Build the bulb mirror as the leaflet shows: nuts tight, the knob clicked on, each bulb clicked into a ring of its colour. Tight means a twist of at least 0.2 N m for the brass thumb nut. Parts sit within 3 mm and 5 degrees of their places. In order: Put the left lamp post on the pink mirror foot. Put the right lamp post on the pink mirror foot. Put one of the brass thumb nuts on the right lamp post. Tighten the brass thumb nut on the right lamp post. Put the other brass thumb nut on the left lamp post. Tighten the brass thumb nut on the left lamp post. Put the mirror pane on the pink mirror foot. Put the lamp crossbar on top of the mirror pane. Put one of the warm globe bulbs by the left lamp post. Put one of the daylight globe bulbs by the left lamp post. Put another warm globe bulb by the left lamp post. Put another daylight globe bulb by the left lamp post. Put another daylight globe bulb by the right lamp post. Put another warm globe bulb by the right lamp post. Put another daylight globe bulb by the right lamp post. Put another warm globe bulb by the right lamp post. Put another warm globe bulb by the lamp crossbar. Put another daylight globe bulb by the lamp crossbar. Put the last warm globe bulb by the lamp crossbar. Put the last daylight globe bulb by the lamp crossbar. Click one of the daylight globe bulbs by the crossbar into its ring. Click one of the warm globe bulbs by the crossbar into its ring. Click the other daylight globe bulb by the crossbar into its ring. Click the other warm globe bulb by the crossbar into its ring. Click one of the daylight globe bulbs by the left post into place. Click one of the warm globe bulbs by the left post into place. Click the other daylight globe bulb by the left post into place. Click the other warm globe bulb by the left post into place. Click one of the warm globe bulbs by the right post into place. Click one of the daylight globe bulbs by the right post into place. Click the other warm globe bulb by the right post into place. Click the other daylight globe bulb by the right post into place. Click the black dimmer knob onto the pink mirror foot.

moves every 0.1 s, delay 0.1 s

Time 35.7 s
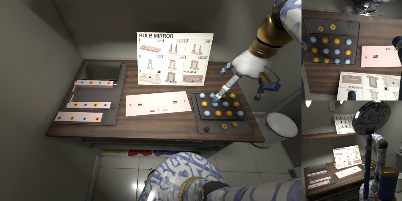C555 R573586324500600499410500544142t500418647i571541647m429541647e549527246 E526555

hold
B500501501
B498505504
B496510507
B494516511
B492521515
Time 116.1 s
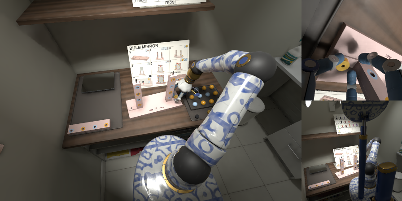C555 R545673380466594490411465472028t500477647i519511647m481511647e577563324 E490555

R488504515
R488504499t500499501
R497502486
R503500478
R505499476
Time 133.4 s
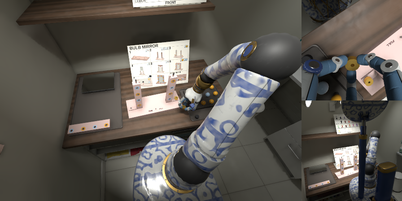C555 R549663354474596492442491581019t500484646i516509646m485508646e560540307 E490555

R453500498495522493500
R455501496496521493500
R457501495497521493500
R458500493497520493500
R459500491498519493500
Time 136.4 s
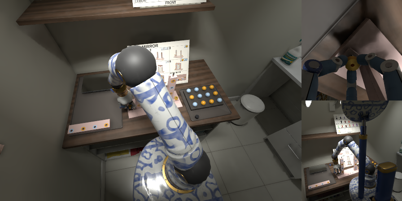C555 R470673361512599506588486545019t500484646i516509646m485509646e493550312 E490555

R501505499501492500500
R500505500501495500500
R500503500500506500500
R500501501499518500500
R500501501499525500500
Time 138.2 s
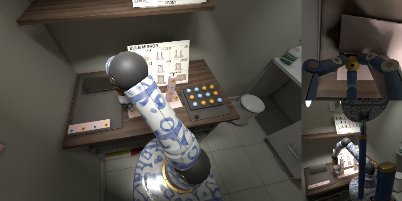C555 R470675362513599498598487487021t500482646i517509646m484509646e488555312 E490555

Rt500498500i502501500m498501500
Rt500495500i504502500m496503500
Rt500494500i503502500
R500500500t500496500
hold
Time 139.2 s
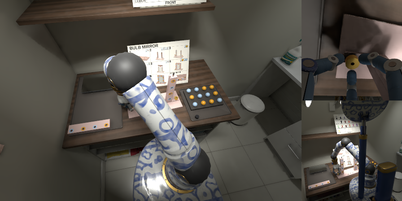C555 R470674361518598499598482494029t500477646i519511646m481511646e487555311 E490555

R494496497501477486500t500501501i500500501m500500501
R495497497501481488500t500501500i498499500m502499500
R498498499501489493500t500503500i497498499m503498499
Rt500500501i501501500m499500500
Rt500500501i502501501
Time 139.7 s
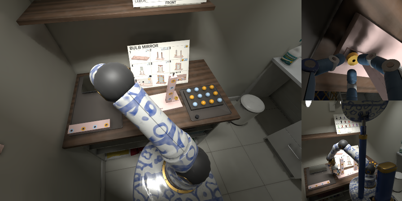C555 R468672361535593509591464523023t500479646i516509645m484509646e480557306 E490555

hold
R501500498
R509504494
R517507491
R513505501
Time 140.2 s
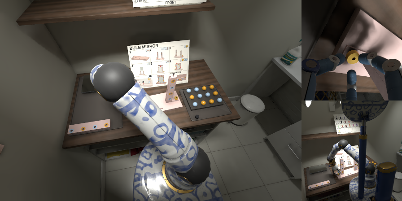C555 R471673359535593509591464523027t500478647i519511647m481510646e480557305 E490555

R504501513
R498500523
R498500524t500503499
R494497505t500506498
R490494482t500506498e499494490
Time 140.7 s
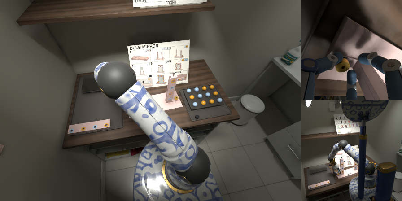C555 R472674366535593508591464523029t500475648i519511647m481510646e481559309 E490555

R499498475t500504498e502490489
R512504485t500501500
R512504501t500499500
R504503513
R499501523t500499500
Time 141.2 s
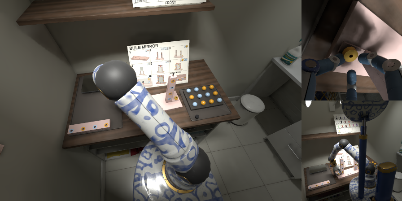C555 R473674359535593509591464523027t500478647i519511647m481510646e481556306 E490555

R498500525
R495497505t500505499
R490494482t500505499
R499498475t500503500
R511504485t500501500
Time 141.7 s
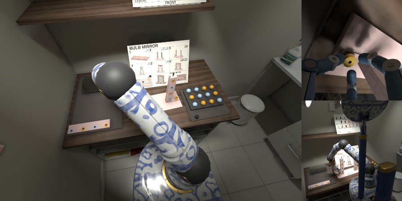C555 R469672361534593509591464523027t500478647i519511647m481510646e481558308 E490555

R512505502
R503501514t500499500
R499500523
R499500525
R495498505t500505499
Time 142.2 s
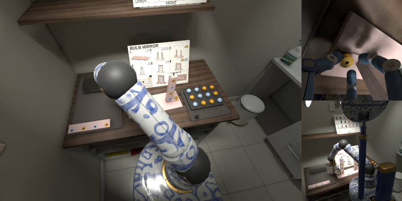C555 R472674364534594509591465523030t500474648i519511647m481510646e481558308 E490555

R490495482t500506498
R499498475
R511503485t500501499
R512504501
R503502514t500499501
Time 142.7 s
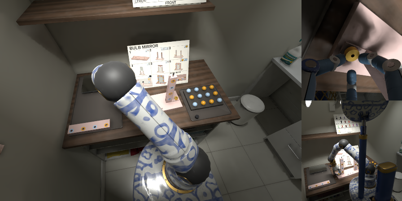C555 R473674358535593509591464523027t500479646i519511647m481510646e481556305 E490555

R498500523
R499500525t500502500
R495498505t500504499
R490495482t500505499
R499498475t500504499
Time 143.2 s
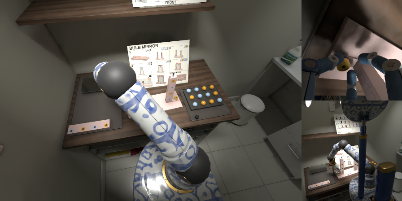C555 R470673363535593508591464523028t500477647i519511647m481510646e481559308 E490555

R512504485t500501500
R512505501t500499500
R503502514
R498500523
R498500525
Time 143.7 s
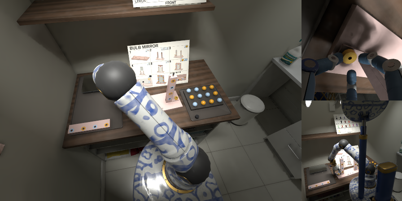C555 R472674362534594509591465523030t500475648i519511647m481510646e481557307 E490555

R495497505t500505498
R491495482t500506498
R499498475
R511504485t500501500
R511504501
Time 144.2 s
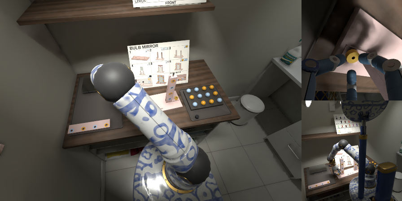C555 R471673359535593509591464523026t500480646i519511647m481510646e480557306 E490555

R504501514t500499501
R499500523t500499500
R498501525t500502499
R495498505t500505499e500503504
R490495482t500506499
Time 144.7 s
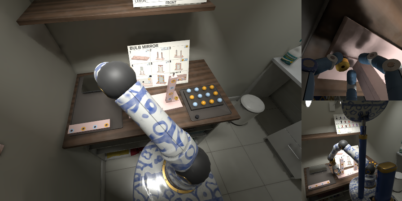C555 R472674366535593508591464523029t500476647i519511647m481510646e481559309 E490555

R499498476t500503499
R511503485
R512504501t500499500
R504501514
R499500523
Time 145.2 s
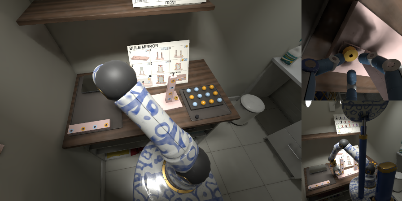C555 R473674359534593509591464523028t500477647i519511647m481510646e481556306 E490555

R498501525
R495499505t500505499
R490495482t500505499
R499498475t500503499
R511503485
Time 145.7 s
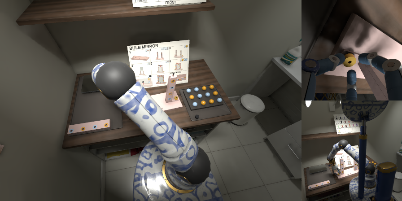C555 R469673361534593509591464523027t500478647i519511647m481510646e481558308 E490555

R512504501t500499500
R504501514
R499500523
R498501525
R494498505t500505499
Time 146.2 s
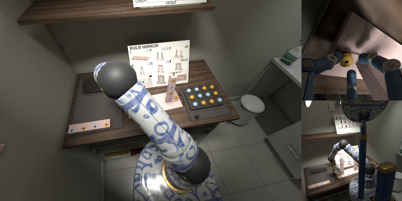C555 R472674364534594509591465523030t500473648i519511647m481510646e482557308 E490555

R490495482t500506499
R499498475t500504499
R512504485t500501500
R512504501t500499500
R503501514
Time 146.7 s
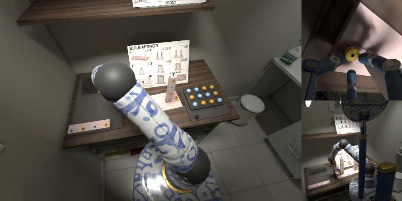C555 R473674358535593509591464523027t500479647i519511647m481510646e481556305 E490555

R498500523
R498500525
R495498505
R489494483t500505498
R490495481
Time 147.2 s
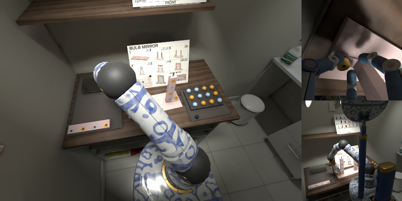C555 R470673363535593508591464523028t500477647i519511647m481510646e481559308 E490555

R496498492
Rt500499501
Rt500499501
R501500499
R509503495
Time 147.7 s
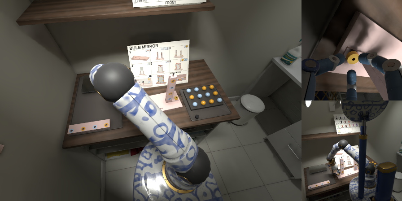C555 R469672360535593509591464523027t500478647i519511647m481510646e480557306 E490555

R515505493
R511503501
R503501513
R499500523
R499500524t500503499
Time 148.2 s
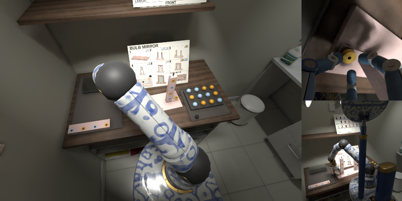C555 R472674362534593509591464523030t500474648i519511647m481510646e481557307 E490555

R494497504t500506498
R490495481t500506498
R499498475
R512503485t500501500
R512504501t500499501e505499505
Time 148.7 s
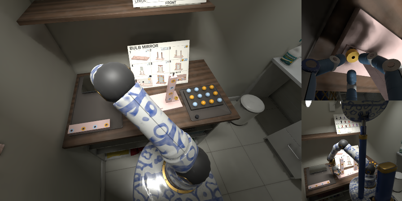C555 R471673359535593509591464523026t500480646i519511647m481510646e480557306 E490555

R503502514
R498500523t500499500
R499500525
R495498505t500504499
R490495482t500505498
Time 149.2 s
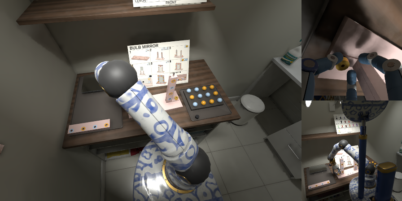C555 R472673366535593508591464523029t500475648i519511647m481510646e481558309 E490555

R499498475
R511504485
R512504502t500499501
R503501514t500499501
R499500523
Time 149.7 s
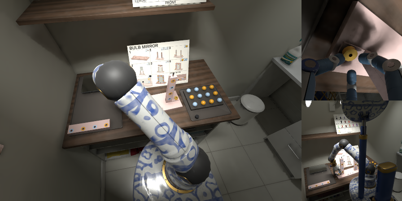C555 R473673360534593509591464523028t500477647i519511647m481510646e481556306 E490555

R499501524
R495498505
R490494482t500506498
R499498475
R511504485t500501500
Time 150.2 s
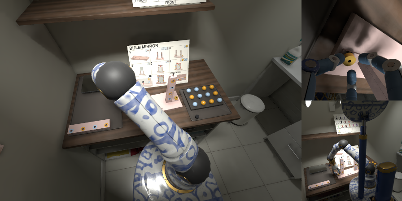C555 R469672361534593509591464523027t500479647i519511647m481510646e481557307 E490555

R511505502t500499500
R503501514
R499500523
R499500524
R495498504t500505499
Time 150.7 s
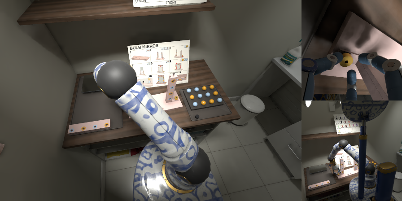C555 R472673364534594509591465523030t500474648i519511647m481510646e481557308 E490555

R490495482t500505499
R499498476t500504499
R511503485t500501500
R511504501t500499500
R503502514
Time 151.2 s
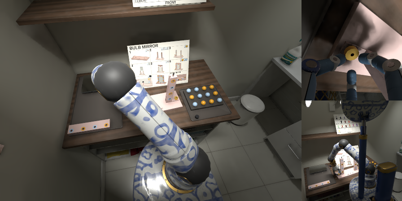C555 R472673358535593509591464523027t500479647i519511647m481510646e481556305 E490555

R499500523
R499500524
R495498505t500505499
R490495482
R499498476t500504499
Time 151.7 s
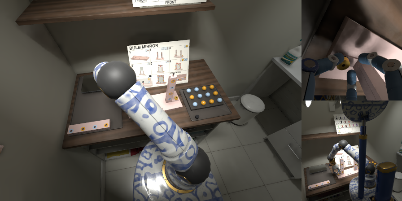C555 R470673363535593508591464523028t500477647i519511647m481510646e481559308 E490555

R511504485t500501500
R511505501
R504501514t500499500
R499499523
R498500525
